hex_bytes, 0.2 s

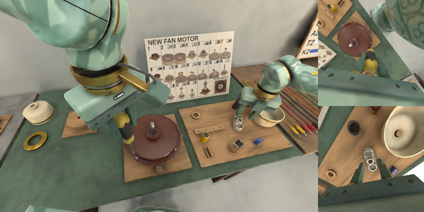R 351 431 313, 0 100 1, 92 0 -39, 39. L -75 242 146, 1 100 -2, -68 -1 -74, 31. Base. Head 6 50. Camera 495, 0 77 64, 100 0 0

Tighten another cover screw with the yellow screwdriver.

800800800800800800A658267FF876800800800CDD800800800800800
